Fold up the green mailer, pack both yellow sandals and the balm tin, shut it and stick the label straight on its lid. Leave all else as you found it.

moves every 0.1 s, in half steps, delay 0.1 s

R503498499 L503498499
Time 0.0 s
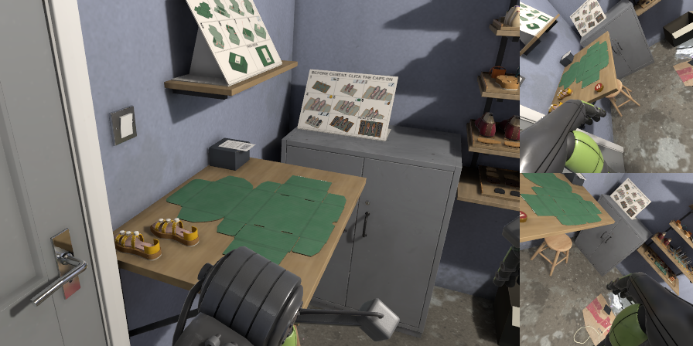C524 R593595361500600501511499599096t515488623i521606624m504606625r487607622l472604602e665563328 L505599336500600500489500401096t515512623i521394624m504394625r487393622l472396602e466586256

R503494499 L503492499
R503482499e497482501 L503480499e501484498
R501466498e497466501 L501466498e500464496
R501452498e497454501 L503452499e501456498
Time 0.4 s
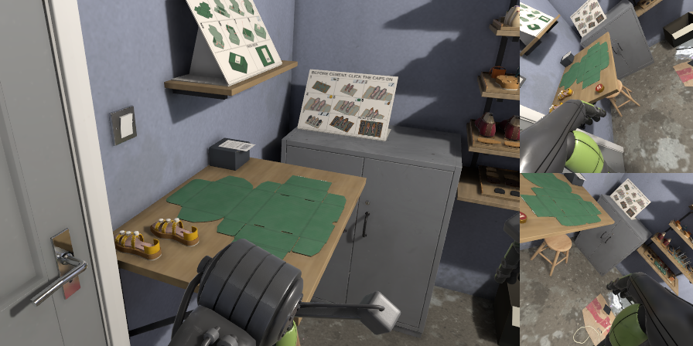C524 R593592361500600501511499599096t515488623i521606624m504606625r487607622l472604602e665562328 L505596336500600500489500401096t515512623i521394624m504394625r487393622l472396602e466585256

R503446499e497452498 L503444499e499456506
R503446499e497454498 L503446499e500458504
R501456498e497458501 L503456499e500460500
R502460497e497458501 L503458499e500458496
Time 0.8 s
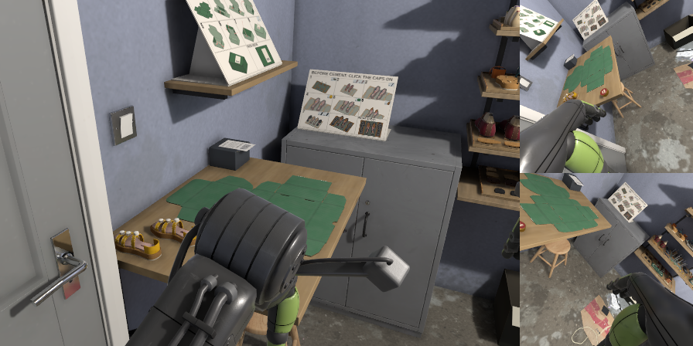C524 R593581362500600501511499599096t515488623i521606624m504606625r487607622l472604602e665552328 L505585336500600499489500401096t515512623i521394624m504394625r487393622l472396602e466575257

R502458497e497458501 L503456499e500458496
R504458498e497460501 L502458497e499460497
R503464499e499462502 L502462497e501460494
R503476499e500468504 L503474499e503462488
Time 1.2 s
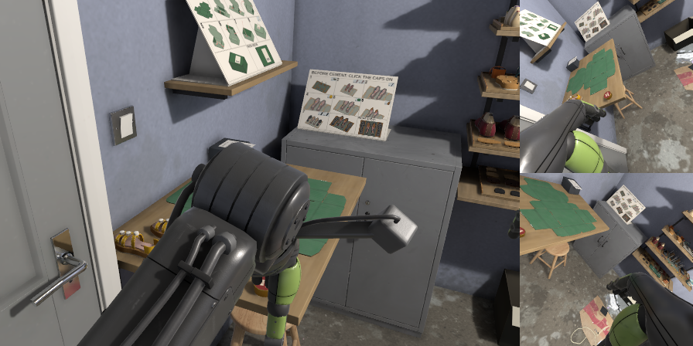C524 R593573361500600501511499599096t515488623i521606624m504606625r487607622l472604602e665543328 L505577336500600499489500401096t515512623i521394624m504394625r487393622l472396602e466566257

hold
R502496497
R502498497
hold
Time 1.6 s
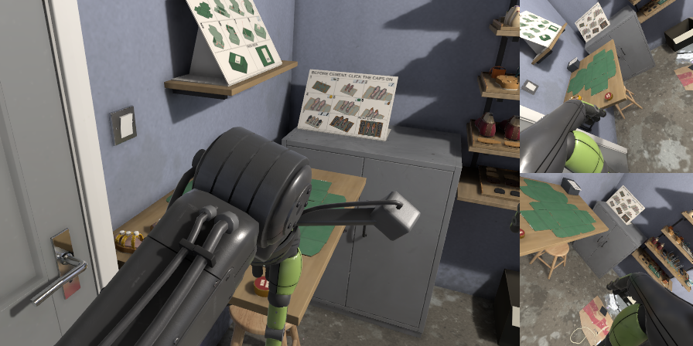C524 R593571362500600501511499599096t515488623i521606624m504606625r487607622l472604602e665539328 L505575336500600499489499401096t515512623i521394624m504394625r487393622l472396602e466561256

hold
L502496497 B501500501
B505497505
B513493513
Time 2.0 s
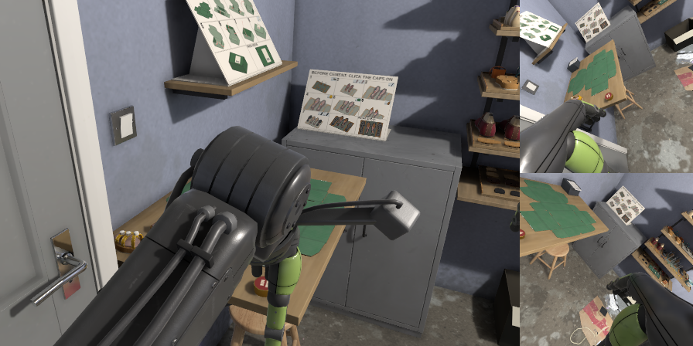C524 R593571362500600501511499599096t515488623i521606624m504606625r487607622l472604602e665539328 L505575336500600500490500401096t515512623i521394624m504394625r487393622l472396602e466561256

B522488522
B530484529
B537481536
B544478543
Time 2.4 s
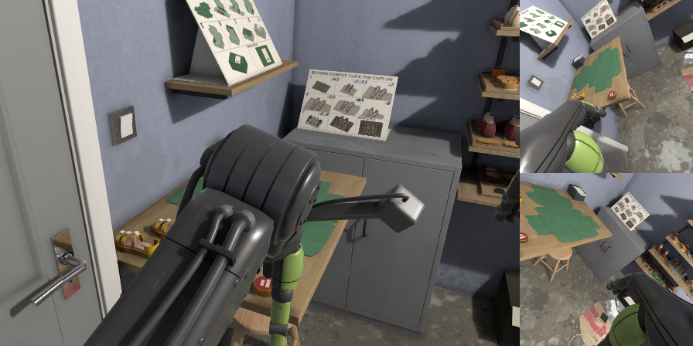C524 R592571370500600501504499600096t515488623i521606624m504606625r487607622l472604602e667539340 L506575338500600500497500400096t515512623i521394624m504394625r487393622l472396602e472561256

B550475549
B554473553
B558472556
B560471559
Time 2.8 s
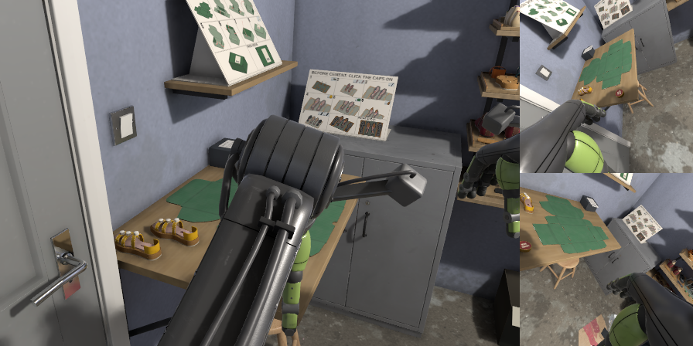C524 R587571390500600501489499599096t515488623i521606624m504606625r487607622l472604602e666539369 L507575345500600500512500401096t515512623i521394624m504394625r487393622l472396602e485561258

B562471560
B562470560
B561471559
B558472557
